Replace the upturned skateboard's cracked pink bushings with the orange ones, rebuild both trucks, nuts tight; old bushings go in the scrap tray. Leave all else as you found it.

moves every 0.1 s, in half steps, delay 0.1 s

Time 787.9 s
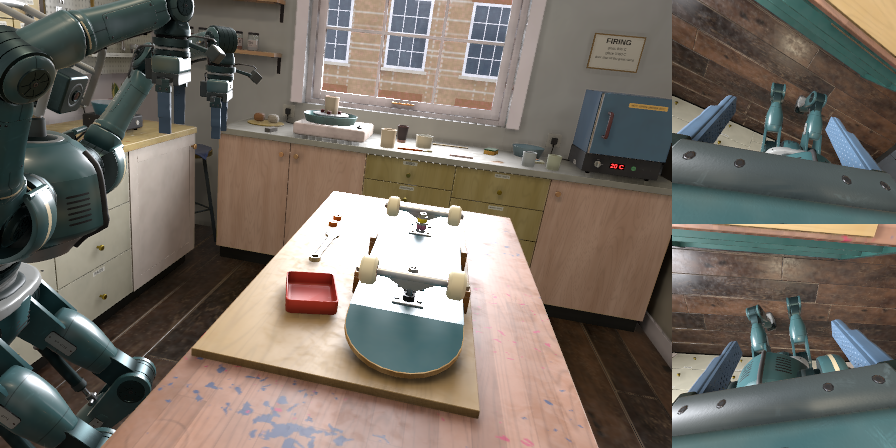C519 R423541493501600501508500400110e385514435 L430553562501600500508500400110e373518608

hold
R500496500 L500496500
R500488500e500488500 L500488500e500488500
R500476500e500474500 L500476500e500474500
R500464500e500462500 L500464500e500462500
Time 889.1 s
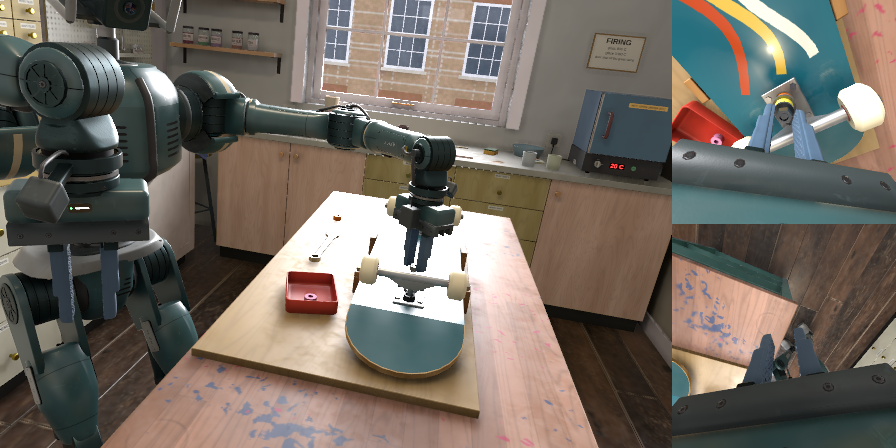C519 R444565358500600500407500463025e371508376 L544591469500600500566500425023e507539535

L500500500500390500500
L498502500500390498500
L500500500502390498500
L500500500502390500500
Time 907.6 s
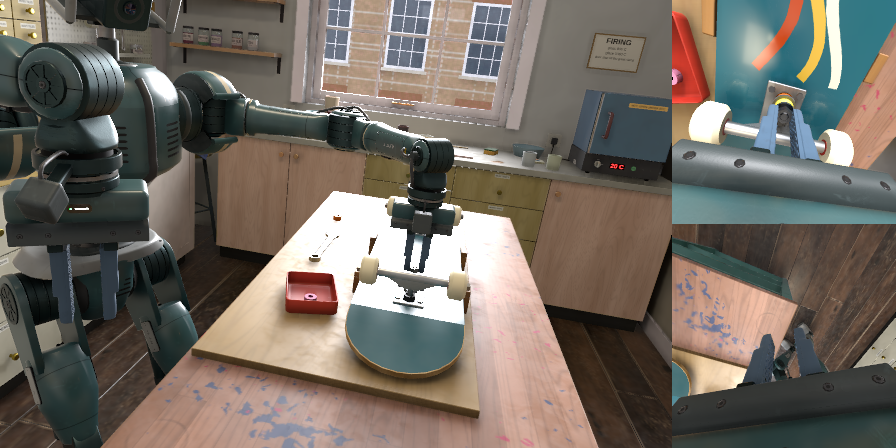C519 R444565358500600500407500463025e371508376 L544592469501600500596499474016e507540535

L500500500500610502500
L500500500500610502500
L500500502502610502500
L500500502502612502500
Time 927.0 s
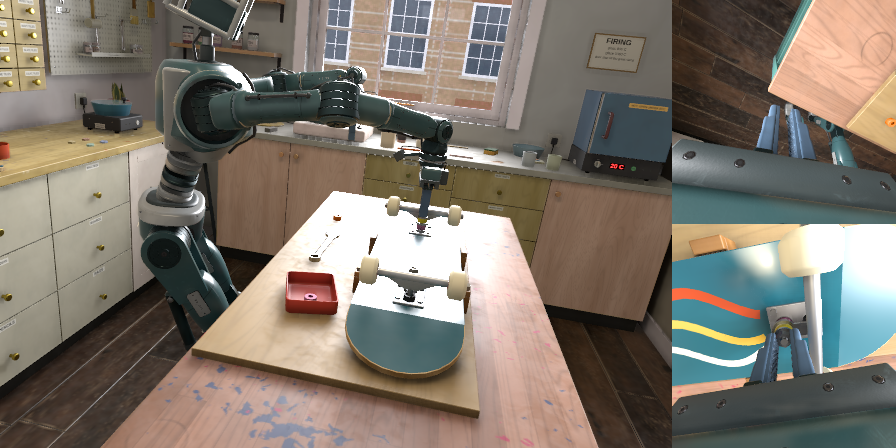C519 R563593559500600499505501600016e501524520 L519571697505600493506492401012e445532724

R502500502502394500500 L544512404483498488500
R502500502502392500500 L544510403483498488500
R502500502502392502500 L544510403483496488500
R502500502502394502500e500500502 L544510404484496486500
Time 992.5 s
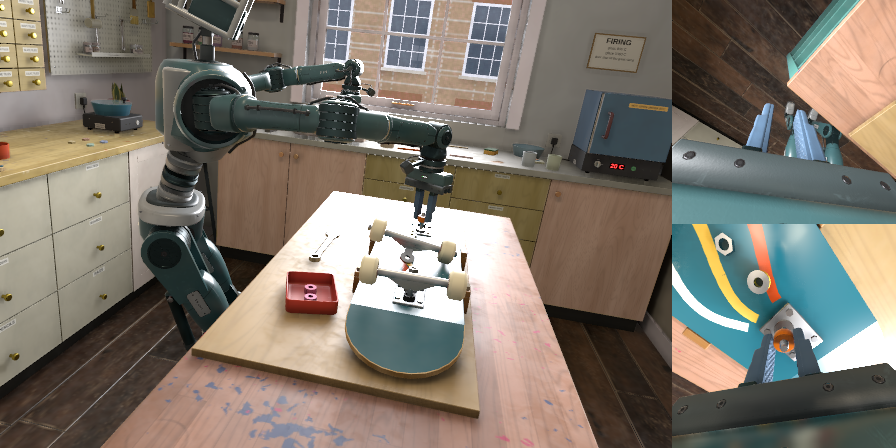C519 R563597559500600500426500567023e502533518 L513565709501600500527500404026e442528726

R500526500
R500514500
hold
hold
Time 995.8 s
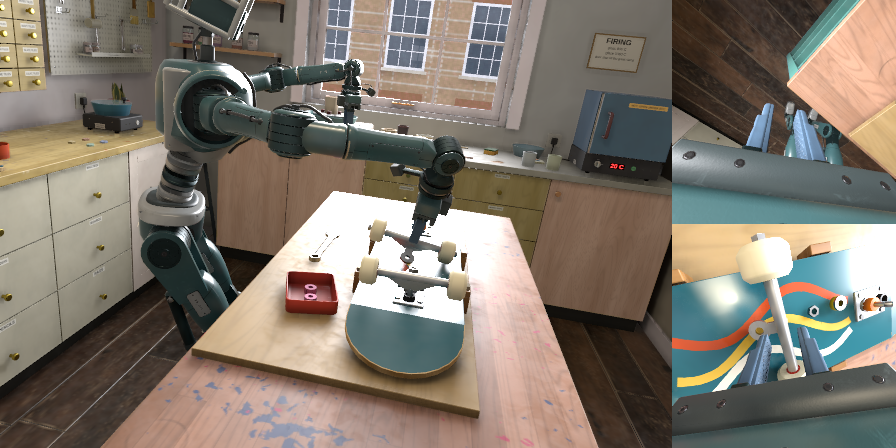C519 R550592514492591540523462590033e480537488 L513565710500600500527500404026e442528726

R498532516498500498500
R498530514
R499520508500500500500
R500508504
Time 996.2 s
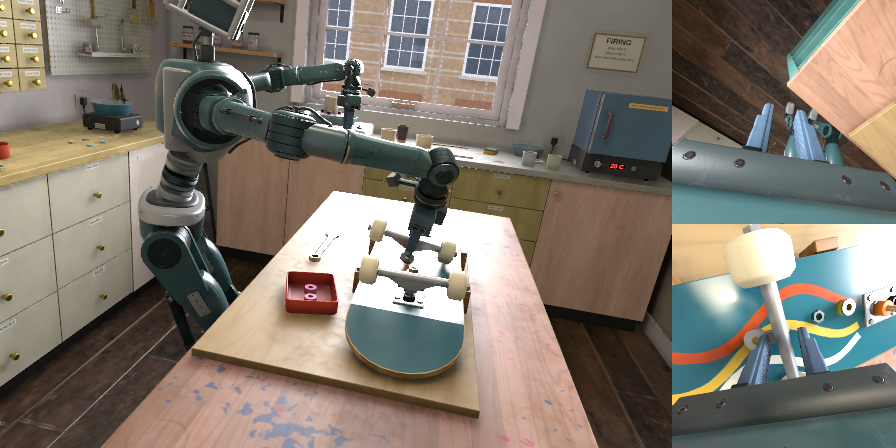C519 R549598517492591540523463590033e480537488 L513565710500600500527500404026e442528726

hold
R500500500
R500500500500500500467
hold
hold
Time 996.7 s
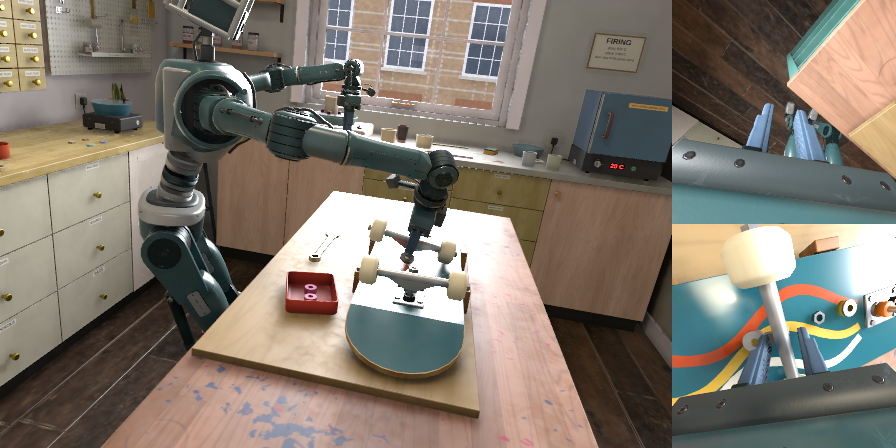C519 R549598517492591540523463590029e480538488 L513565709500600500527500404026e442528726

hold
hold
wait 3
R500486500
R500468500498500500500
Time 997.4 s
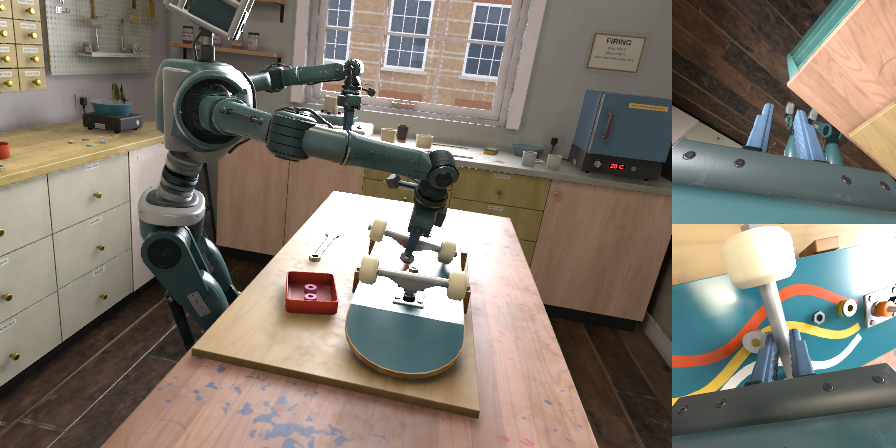C519 R549598517492591540523463590015e480538488 L513565709500600500527500404026e442528726

R502440500492500497500
R503422506486500496500
R509422527482500496500
R516436550480500498500
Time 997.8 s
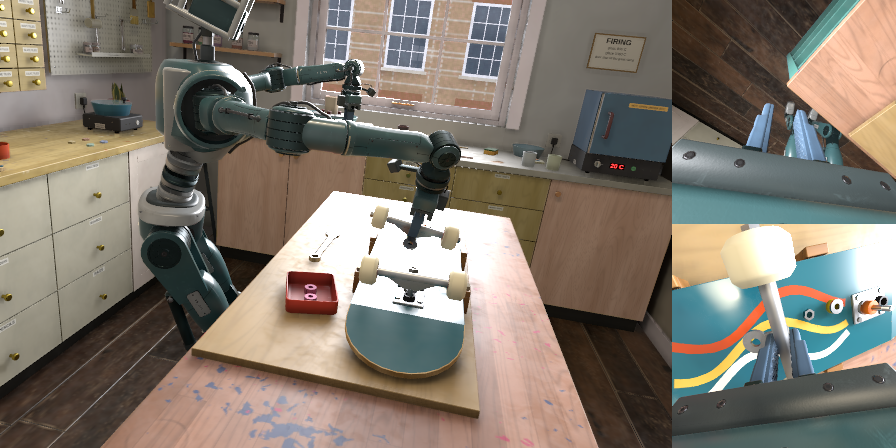C519 R550588517493593535523467592015e479534487 L513565709500600500527500404026e442528726

R523462573480500498500
R528484586480500498500
R529496592480500496500
R529498592480498496500e549478562
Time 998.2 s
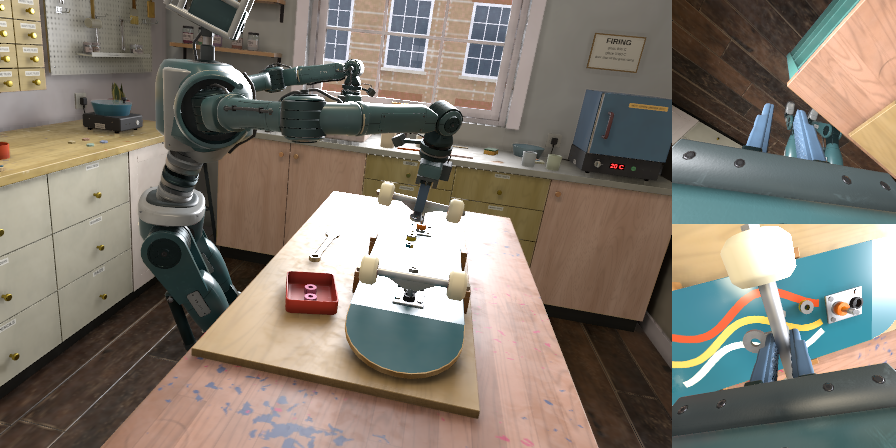C519 R554579531496598521522480595015e486529495 L513565709500600500527500404026e442528726

R527500592478498495500
R527498592480500496500
R527498592484500496500
R528500590488500497500
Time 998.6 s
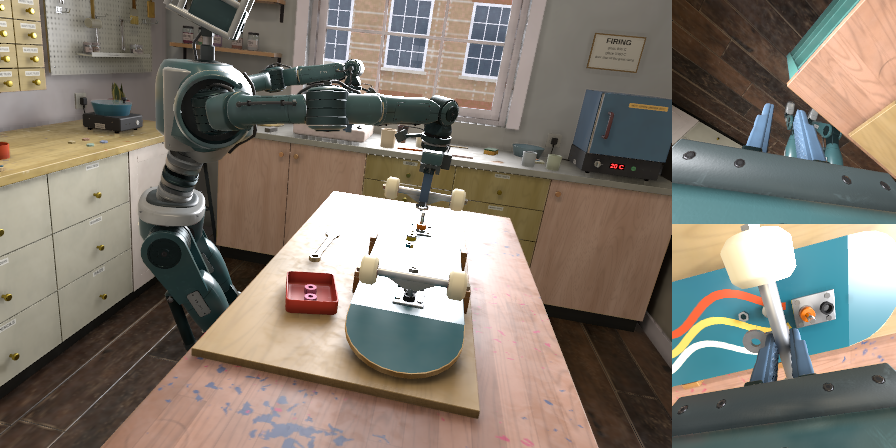C519 R560579551499600506521494598015e497525509 L513565709500600500527500404026e442528726

R521512575492500499500
R516526554
R509532527
R503530510
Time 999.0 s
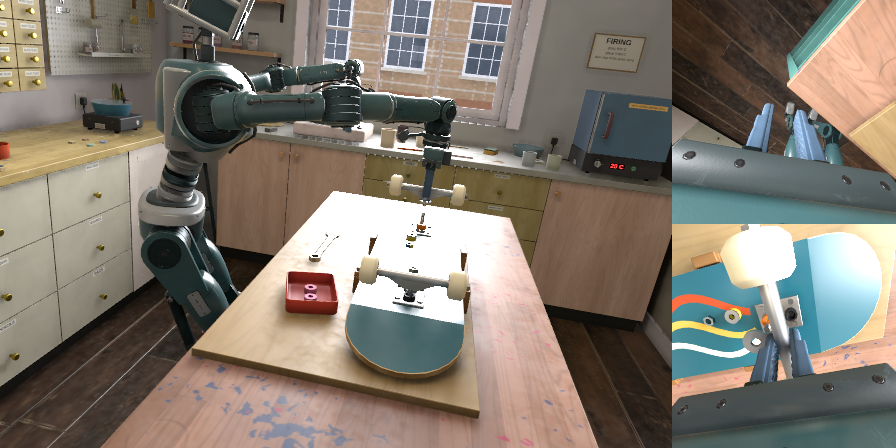C519 R565582567499600500521501598015e503526525 L513565710500600500527500404026e442528726

R498518502
hold
hold
hold
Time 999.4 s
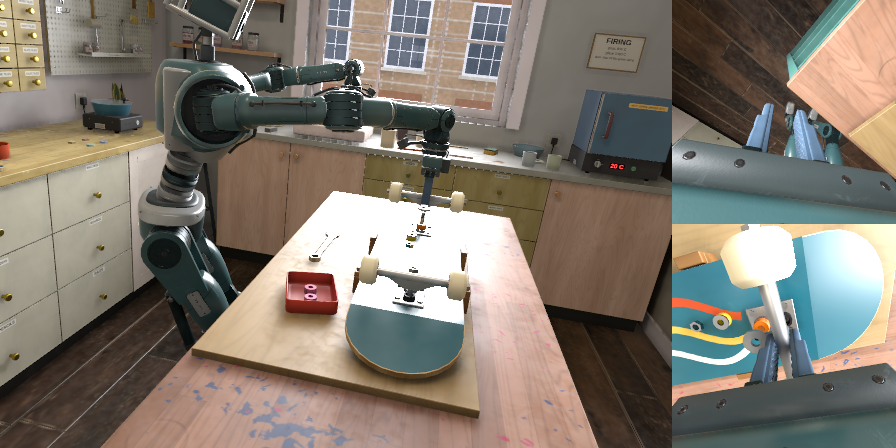C519 R565587568500600500521500598015e504528526 L513565709500600500527500404026e442528726

hold
R500496498
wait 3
R500502500
R500508500500502500500
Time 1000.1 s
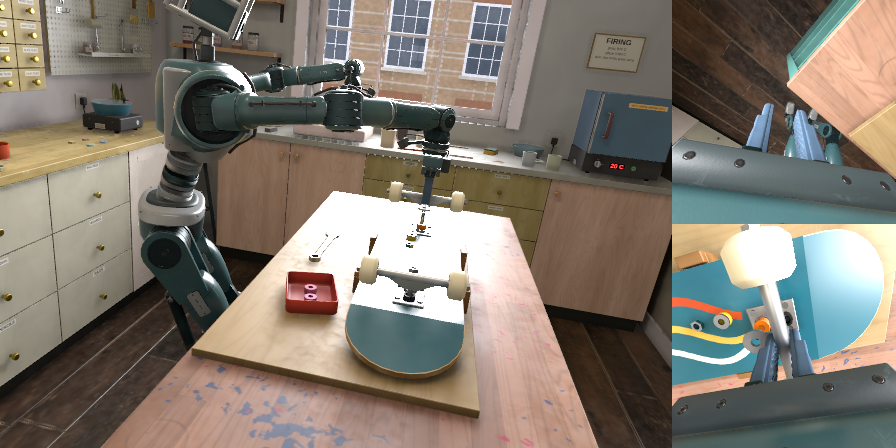C519 R565586568500600500521500598015e504528525 L513565709500600500527500404026e442528726

R500512500
R500514500
R498516500
R498518500
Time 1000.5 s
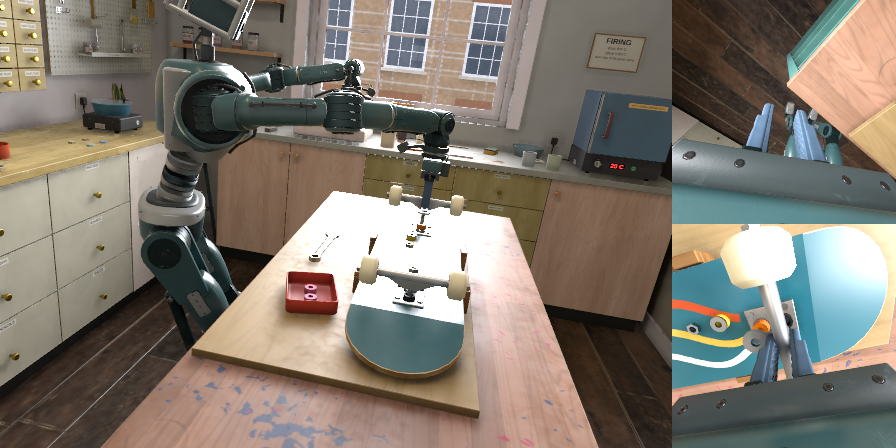C519 R565589568500600500522500598015e504529526 L513565710500600500527500404026e442528726

hold
hold
hold
R500518498502500500500
R500528498
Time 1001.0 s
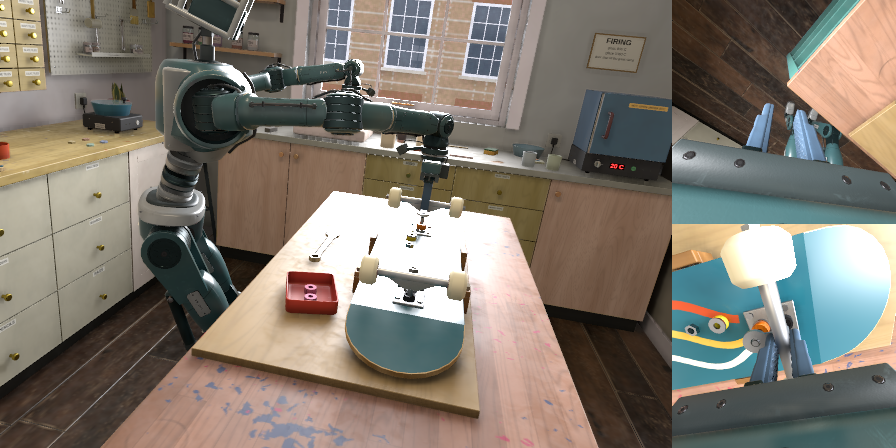C519 R565590568500600499522501598015e504530526 L513565710501600500527500404026e442528726

R500536498504500500500
R498536500
R498532498
R498526498
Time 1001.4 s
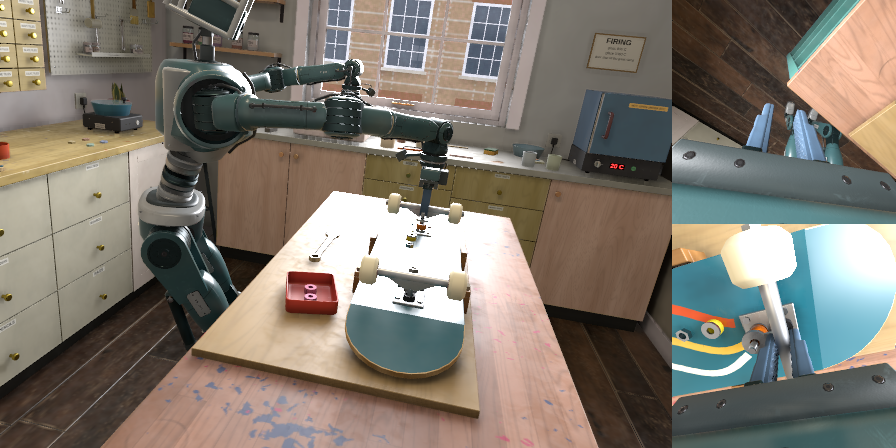C519 R565595568500600501522499598015e504532526 L513565710501600500527500404026e442528726

R498520496
hold
hold
R498510496
R498506496500500500518
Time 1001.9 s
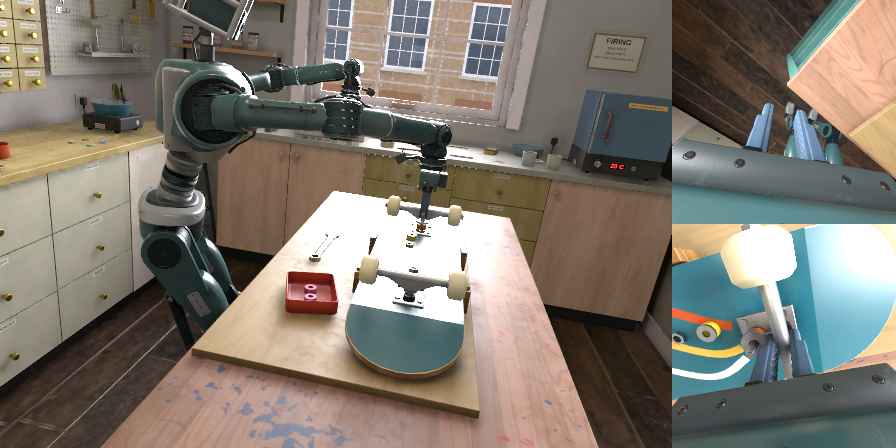C519 R565596569501600501522499598015e504533525 L513565710501600500527500404026e442528726

R498504496
hold
hold
R500498498
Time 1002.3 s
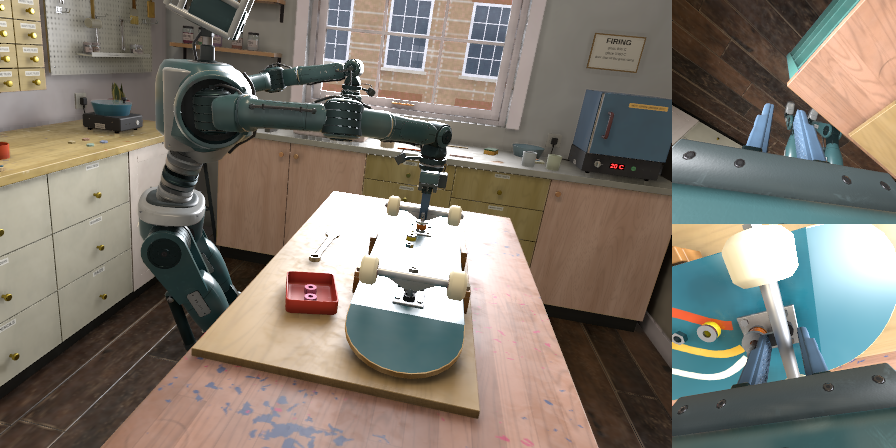C519 R565596568501600501522499598033e504533525 L513565710500600500527500404026e442528726

R500486498
R500468498
R498448498500492500500
R495440491500480500500
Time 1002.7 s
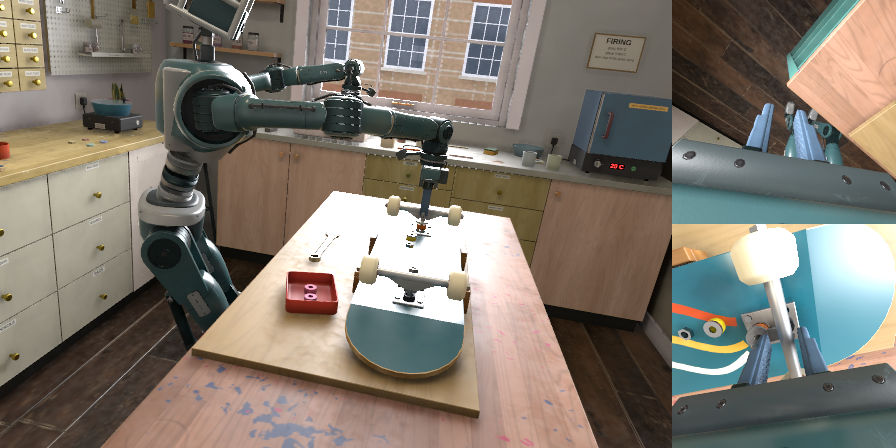C519 R565594568501600501522499598033e504531524 L513565709500600500527500404026e442528726

R483456470500468500500
R474482445500458500500e478484447
R467504422498446500500
R462520415498438500500
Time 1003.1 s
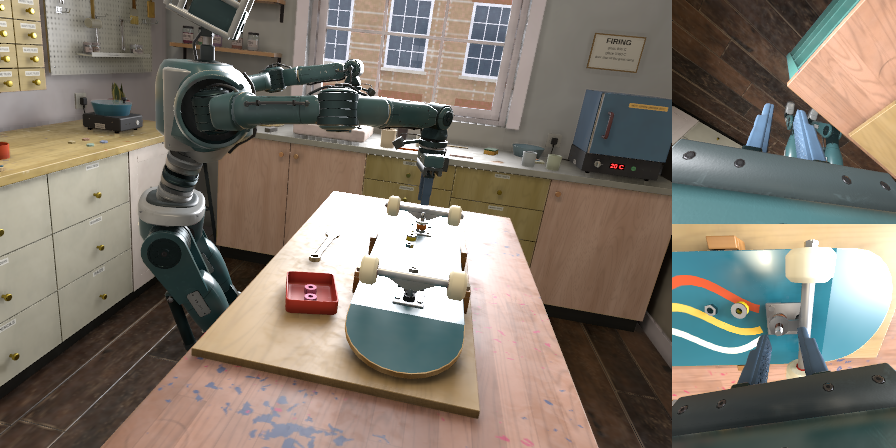C519 R562585561501600501500499600033e501527518 L513565710500600500527500404026e442528726

R466542428500438502500
R476558447500442502500
R487556472500456500500
R495542489500470500500
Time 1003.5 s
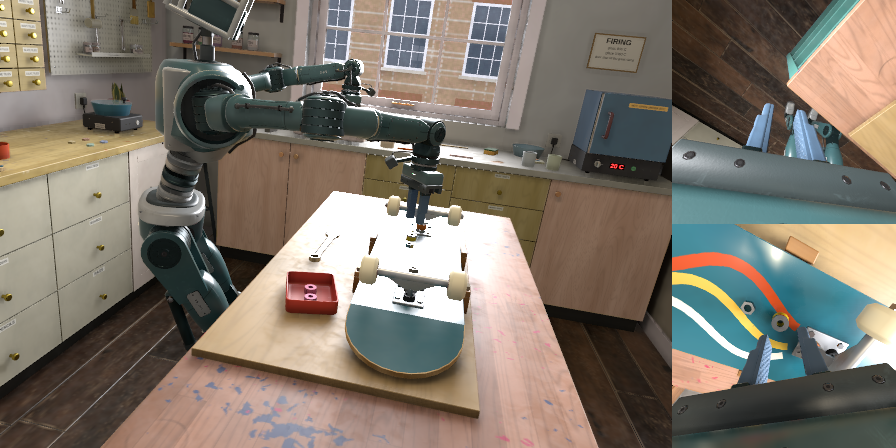C519 R555594546500600500454500589033e494530504 L513565709500600500527500404026e442528726

R498524498
R500508500500496500500
hold
hold
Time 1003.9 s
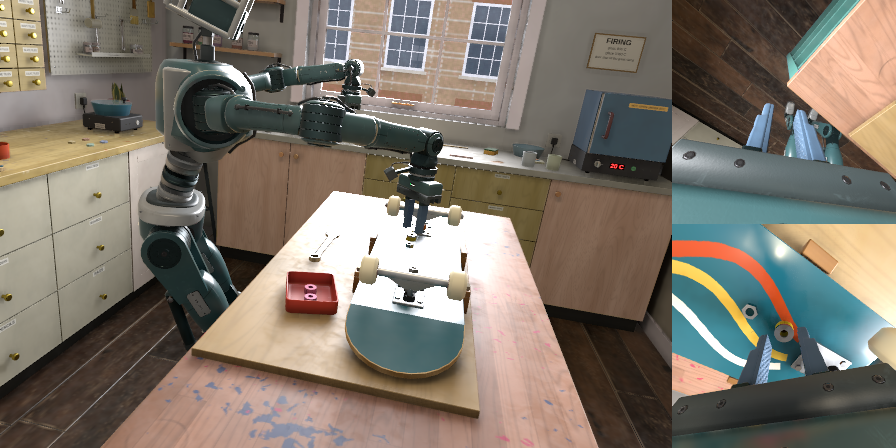C519 R555598545500600500445500584033e494533503 L513565709500600500527500404026e442528726

hold
R500514500
R500528500
R500532498
R500524500
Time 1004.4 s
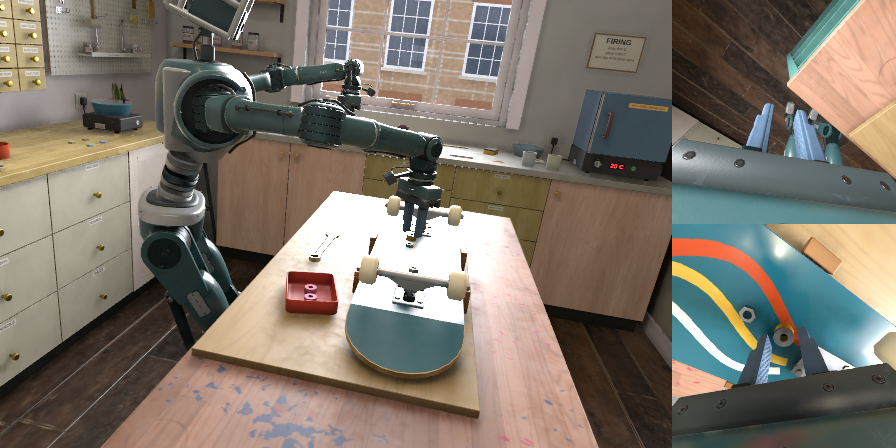C519 R555602545500600500446500584033e494534503 L513565709500600500527500404026e442528726

R500514500
hold
hold
R500498500500500500467
hold
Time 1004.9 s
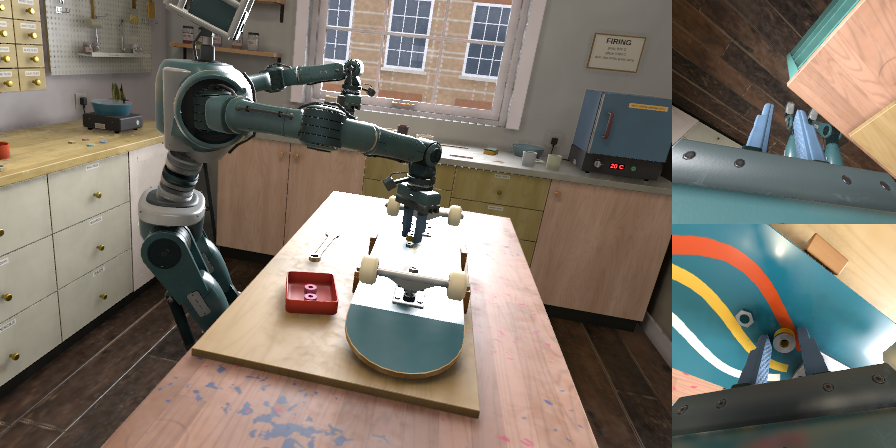C519 R555604545500600500446500584033e494535504 L513565709500600500527500404026e442528726

hold
hold
hold
hold
R500488500500496500500
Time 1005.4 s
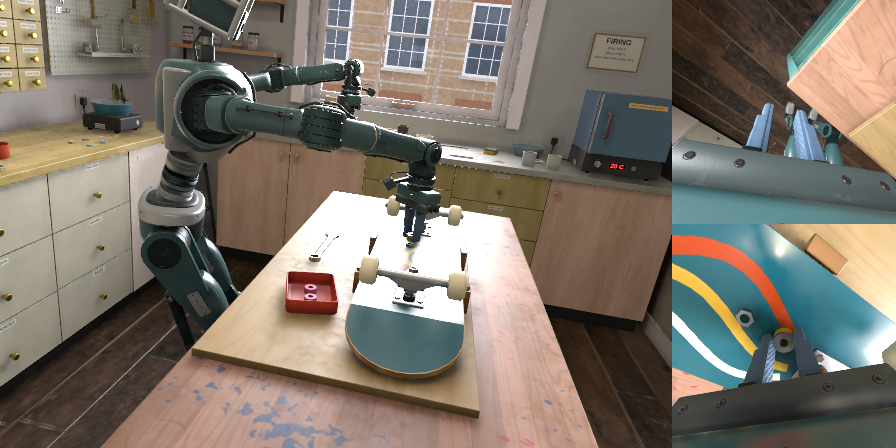C519 R555604545500600500446500584024e494535504 L513565709500600500527500404026e442528726

R500472500500492500500
R502448504500478500500
R505432511500464500500
R513430524500456500500
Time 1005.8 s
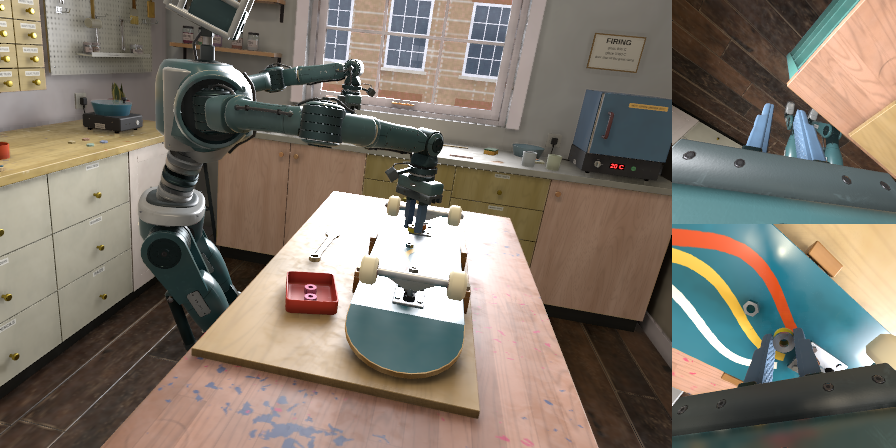C519 R555596545500600500436500577024e494533503 L513565709500600500527500404026e442528726

R522442537500454500500
R530466550500456500500
R534490556500460500500
R525506545500468500500e526496549
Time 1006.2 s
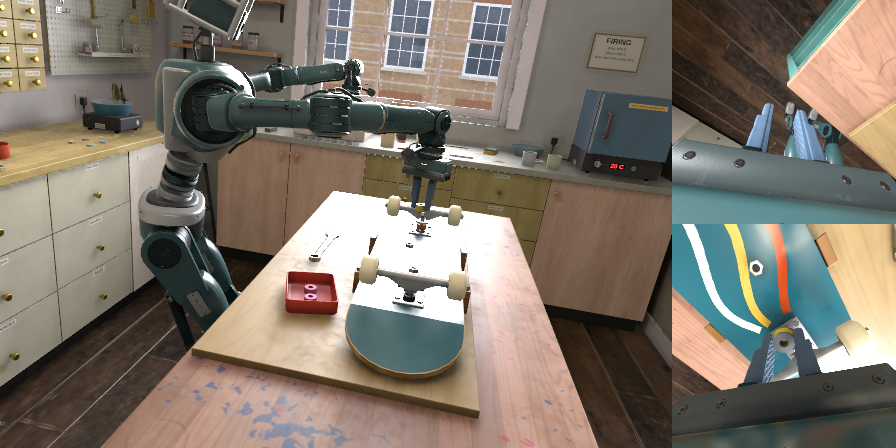C519 R560586554500600500415500553024e497529510 L513565709500600500527500404026e442528726

R515512528500478500500
R507508513
hold
R502502500500500498500
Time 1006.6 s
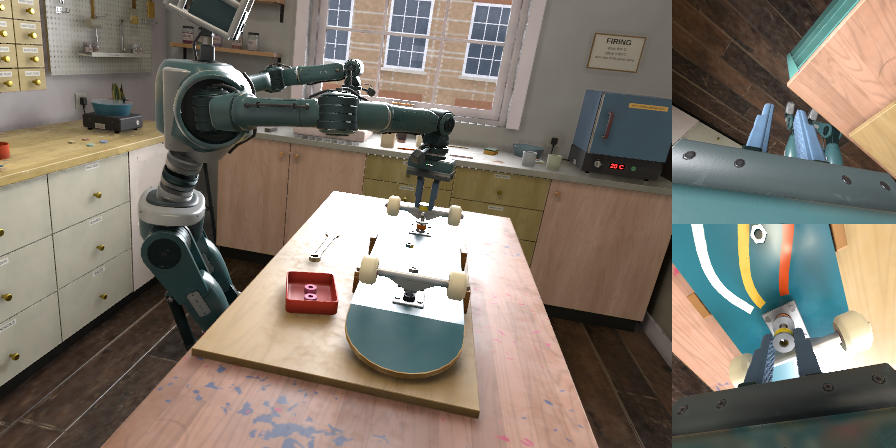C519 R563588559500600500409500541024e501529518 L513565709500600500527500404026e442528726

hold
hold
R500502500
R500506502
R502512502
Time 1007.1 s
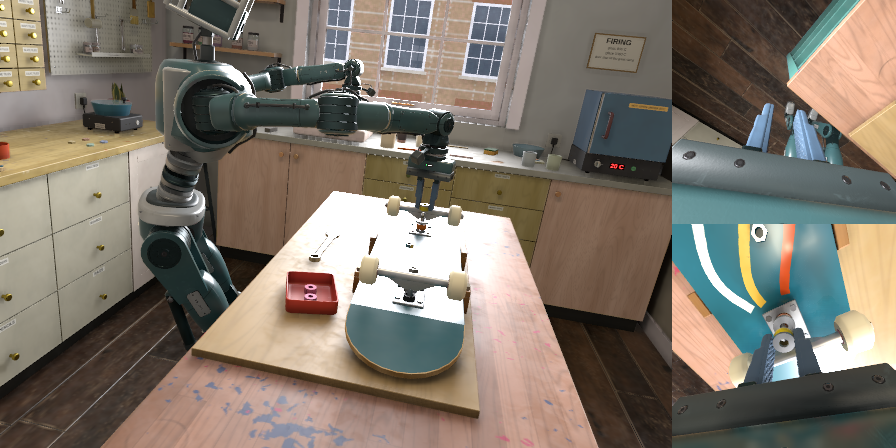C519 R563588559501600500409500541024e501529517 L513565709500600500527500404026e442528726

R500514500
R500516500
R500518500
hold
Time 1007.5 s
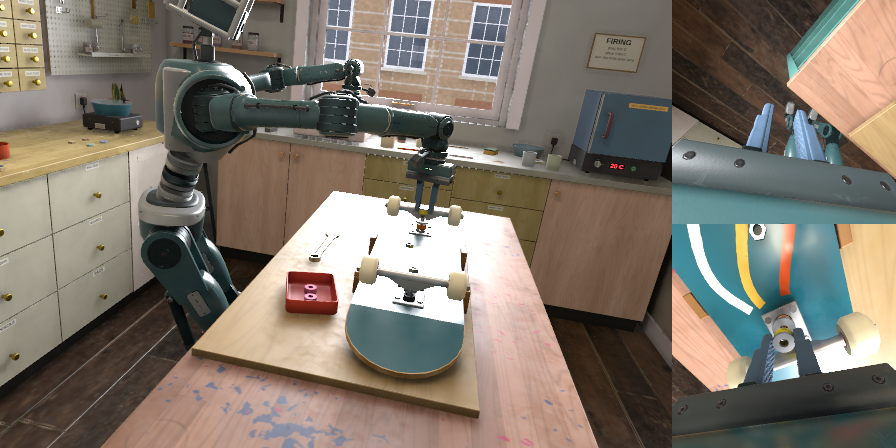C519 R563591559500600500409500541024e501530518 L513565709500600500527500404026e442528726

hold
hold
R500516500
R500526500
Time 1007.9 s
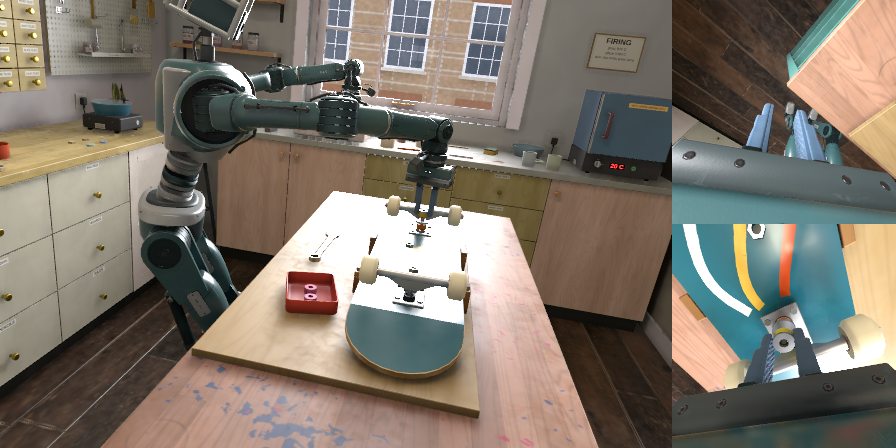C519 R563592559500600500409500541024e501531518 L513565709500600500527500404026e442528726

R500528500
R500522500
R500516500
hold
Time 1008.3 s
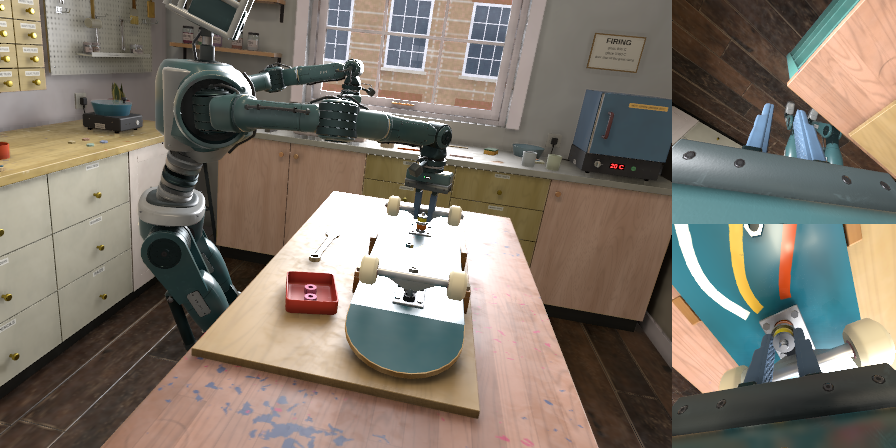C519 R563596559501600500409501541024e502533518 L513565709501600500527500404026e442528726

hold
R500508500
R500504500500500502510
R500504500500500502507
hold
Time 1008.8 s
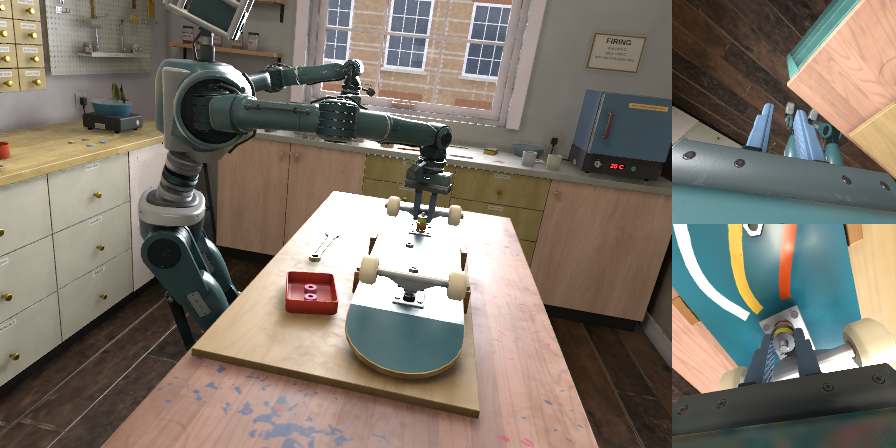C519 R563596559500600500409500541026e502533518 L513565709501600500527500404026e442528726

R500498500
R500494500
R502482500
R500466500500498500500
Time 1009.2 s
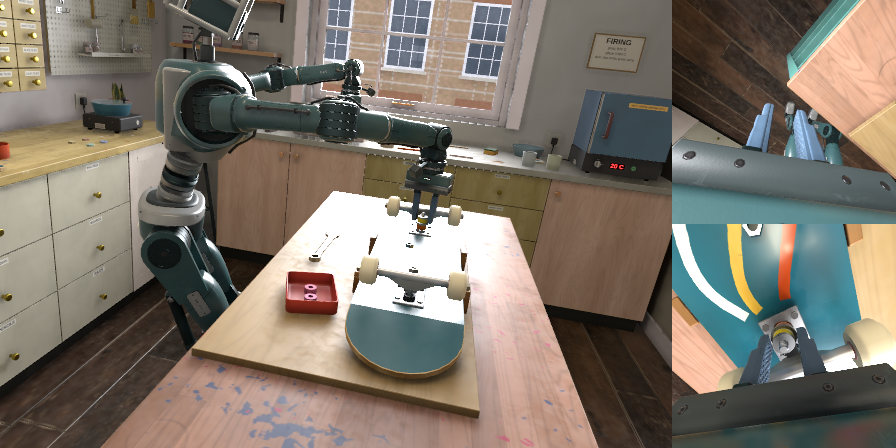C519 R563596559500600500409500541031e502533518 L513565710500600500527500404026e442528726

R497452494500494500500
R490446481500488500500
R481464453500480500500
R470488428500474500500
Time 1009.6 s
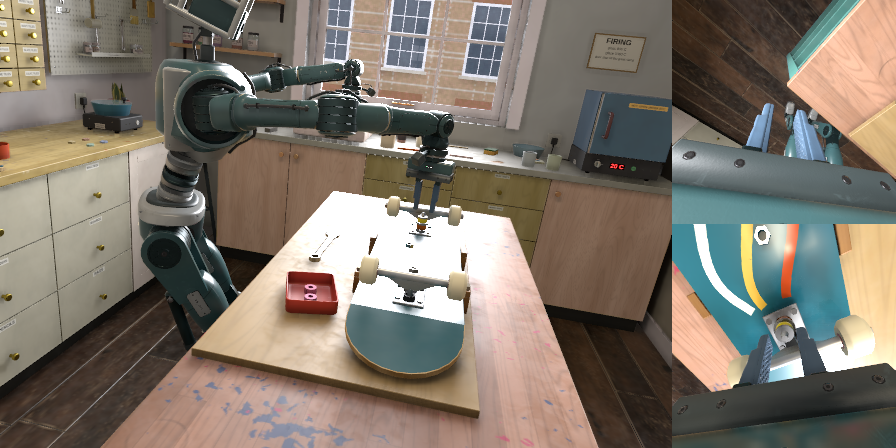C519 R563589559500600500408500538031e500529516 L513565710500600500527500404026e442528726

R462508411500470500500
R461518407500468500500
R467540424500468500500
R476562447500472502500
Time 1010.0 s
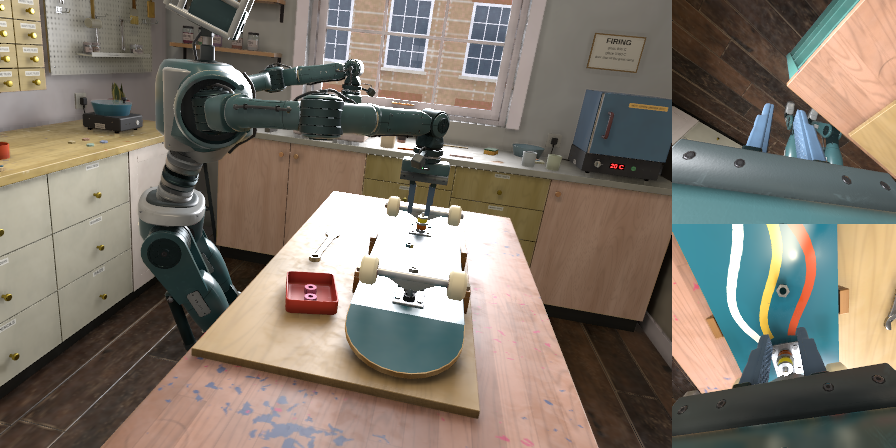C519 R555588540501600500401501516031e492530501 L513565709500600500527500404026e442528726

R489562471500478502500
R495546489500486500500
R498524498500492500500
R500508500500498500500
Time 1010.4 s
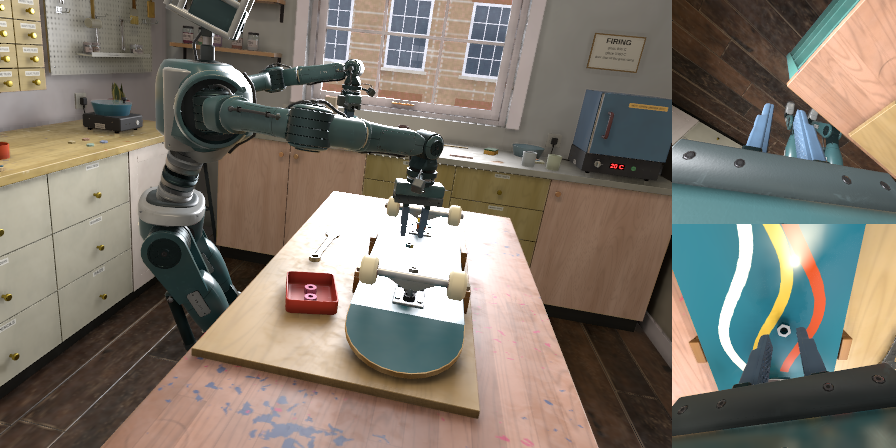C519 R552599533500600500400500500031e488535496 L513565709500600500527500404026e442528726

hold
hold
hold
R500510500500502500500
R500520500500504500500
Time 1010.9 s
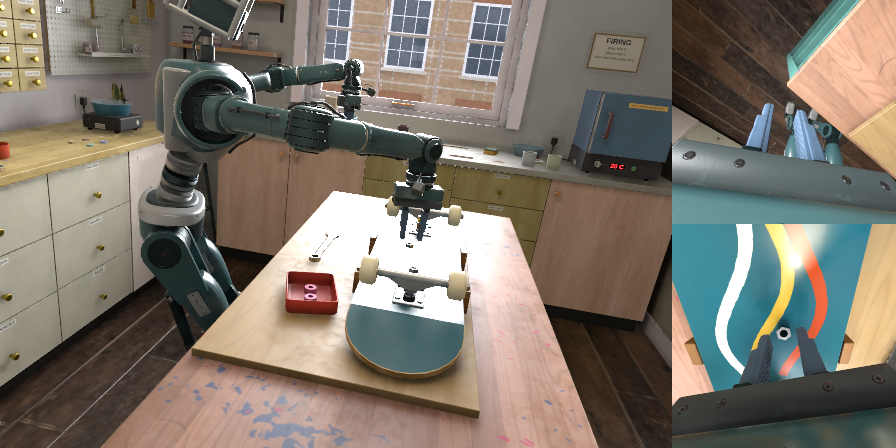C519 R552600533500600500400500499031e488535496 L513565709500600500527500404026e442528726

R500524500e502502502
R500518500e502498502
R500510500
hold
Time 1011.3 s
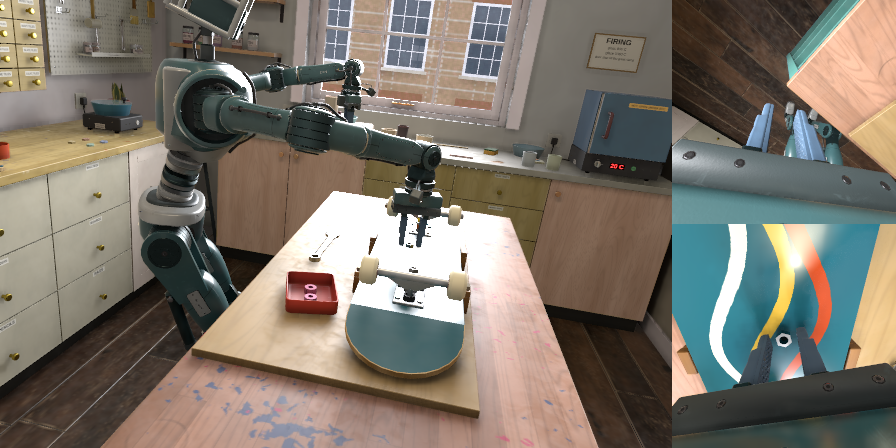C519 R552605533500600500400500500031e488536496 L513565709501600500527500404026e442528726

hold
R500500500500500500469
hold
hold
hold
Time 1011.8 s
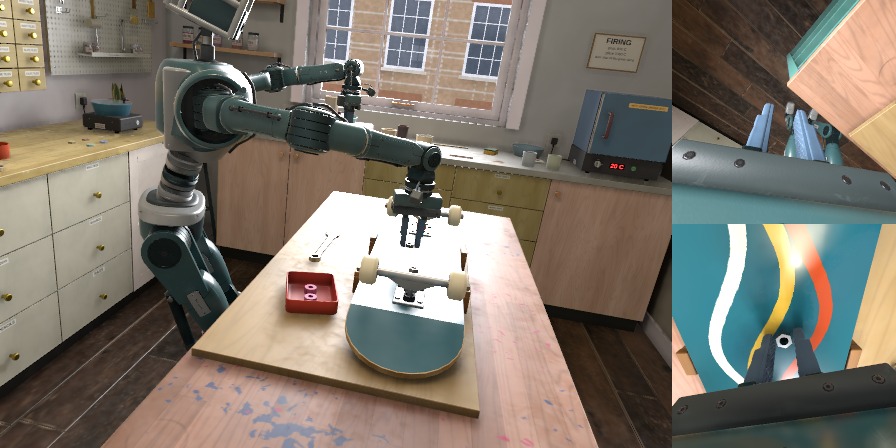C519 R552605533500600500400500500019e489536496 L513565709500600500527500404026e442528726

hold
hold
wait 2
R500484500500494500500
R502466502500486500500
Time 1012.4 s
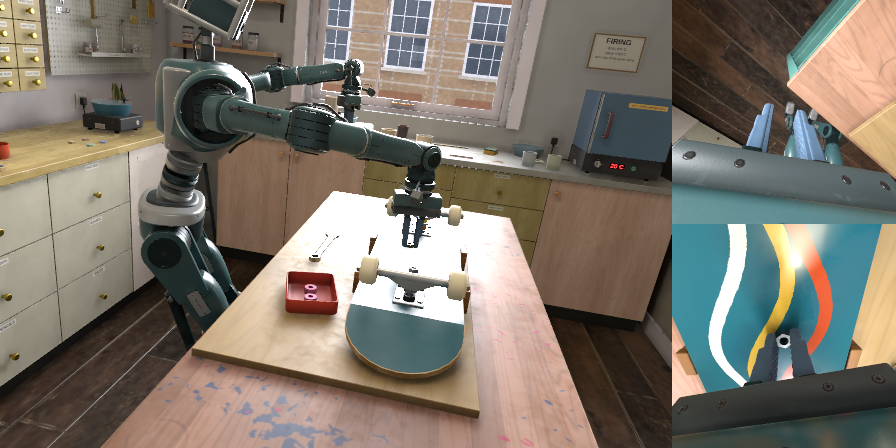C519 R552605533500600500400500500016e489536496 L513565709500600500527500404026e442528726

R503446508500466500500
R506434517500446500500
R514436536500436500500
R522448551500436500500
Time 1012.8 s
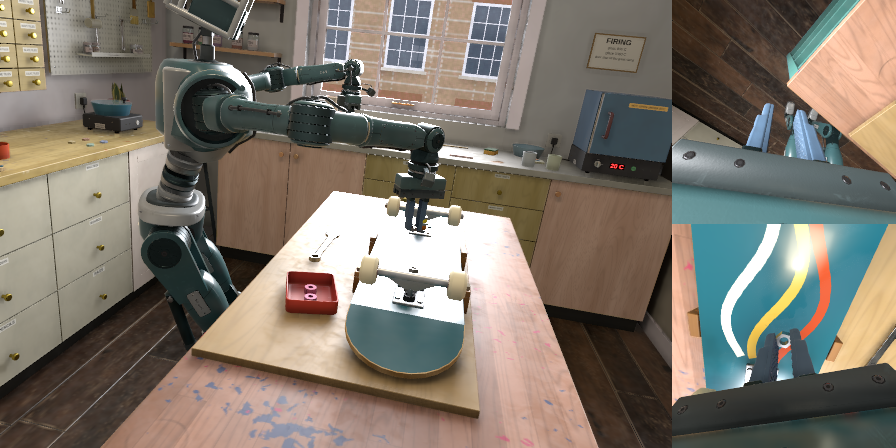C519 R553593535500600500404500471016e489533497 L513565709500600500527500404026e442528726

R529468564500436500500
R532486572500436500500
R529498574500436500500
R530500570502438500500
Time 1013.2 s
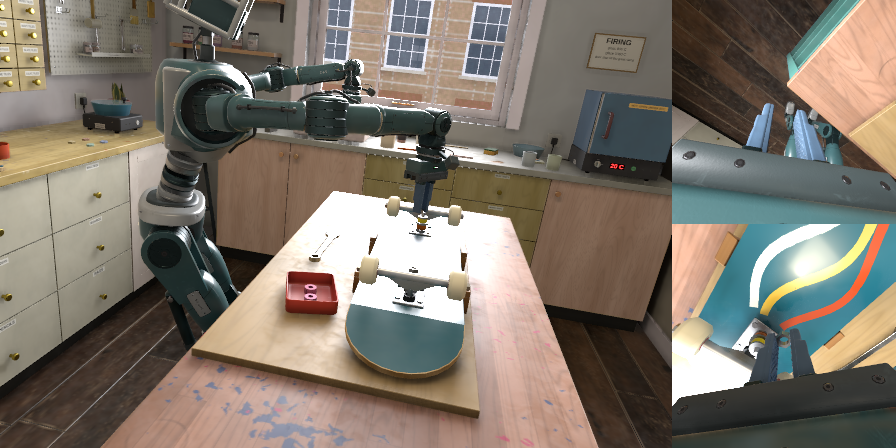C519 R559587549500600500428500431016e496530507 L513565709500600500527500404026e442528726

R524506553502450500500
R514512534500464500500
R506510517500482498500
hold
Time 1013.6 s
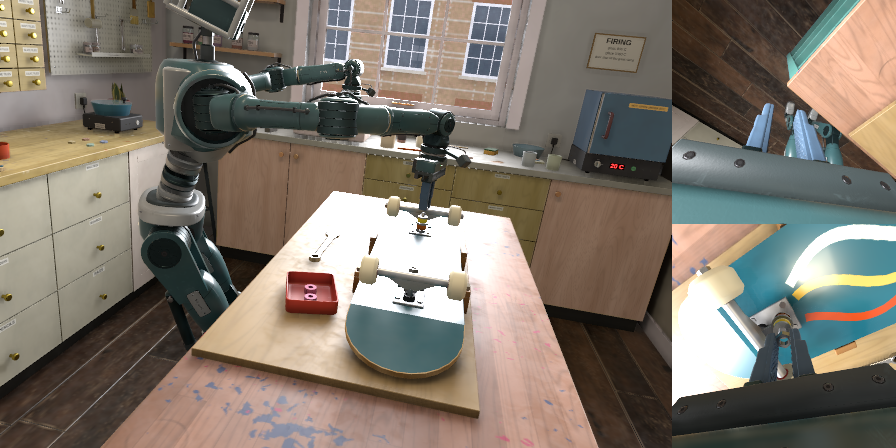C519 R563588559499600500453500412016e501531517 L513565710500600500527500404026e442528726

R500500500
R500500498500500500500
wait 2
R500504500
R500506498
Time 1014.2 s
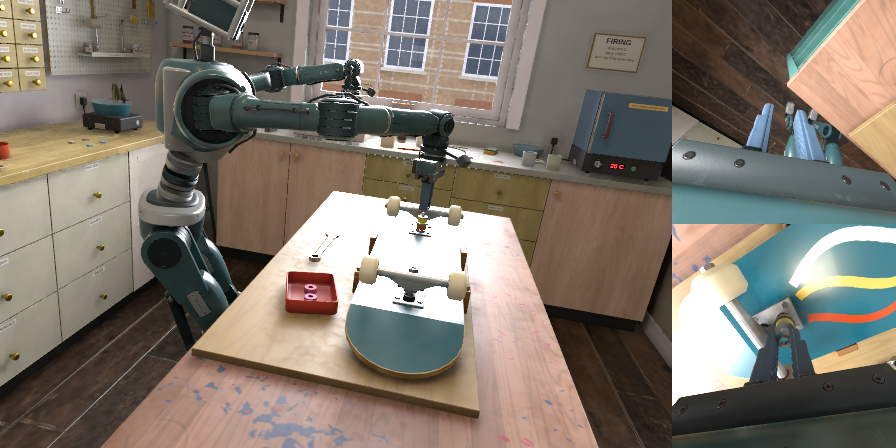C519 R563588560500600500455500411016e501531517 L513565709500600500527500404026e442528726

R500510498
R500514500
R500514500e502500502
R500512500e502498502
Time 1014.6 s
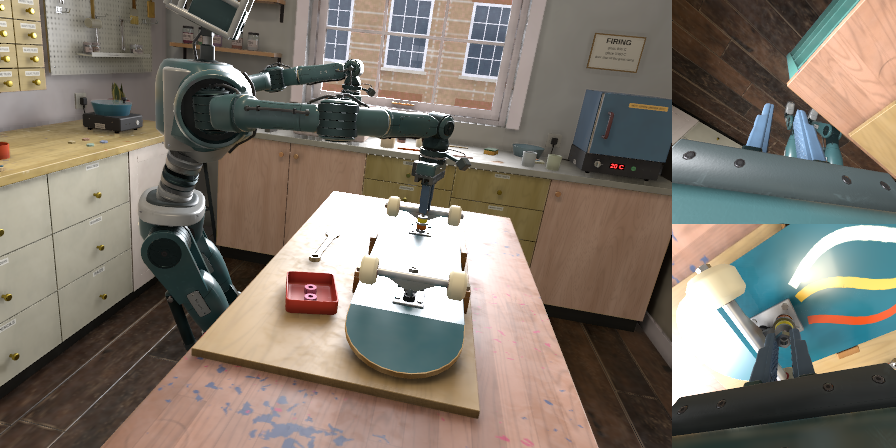C519 R563590559500600500455500411016e501532517 L513565709500600500527500404026e442528726

R500506500
hold
hold
R500504500500542500500
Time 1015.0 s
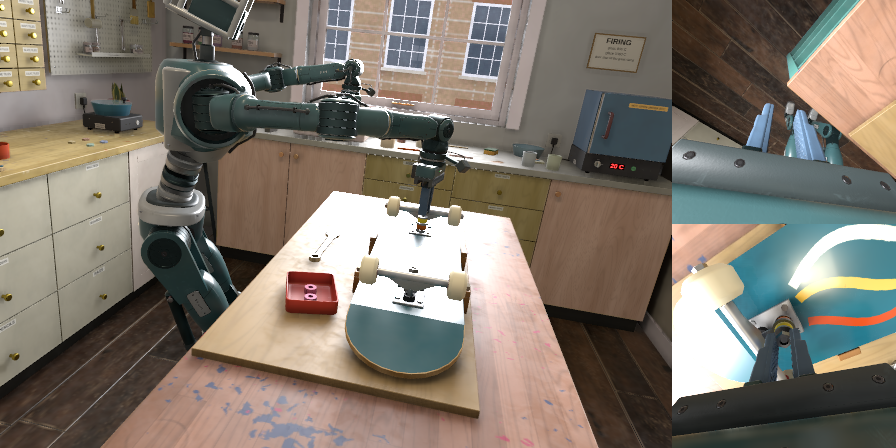C519 R563591559500600500455500411016e501532518 L513565709501600500527500404026e442528726

R500504500500586500500
R500504500500604500500
R500504500500606500500
R500504500500608500500
